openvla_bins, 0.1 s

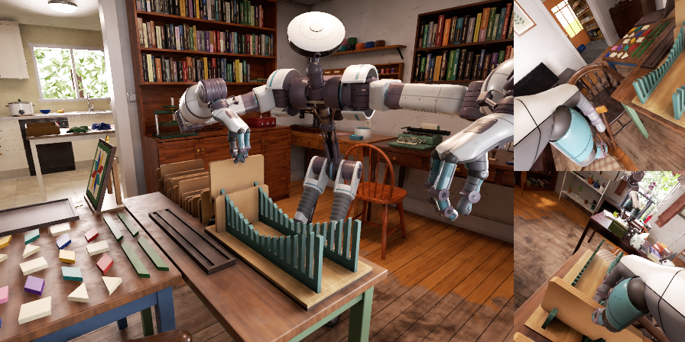R -66 -50 1055, 1 96 27, 62 21 -75, 8, tips 19 45 154, 30 73 155, 5 72 154. L 357 63 550, 1 97 26, 97 -7 22, 17, tips 19 -40 153, 30 -78 155, 6 -78 155. Base. Camera 487, -1 -97 -26

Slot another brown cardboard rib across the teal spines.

128 140 131 128 128 128 0 128 128 128 128 128 128 128 128 128 128 128 128 128 128 128 37 128 128 128 128 128 128 128 128 128 128 128 128
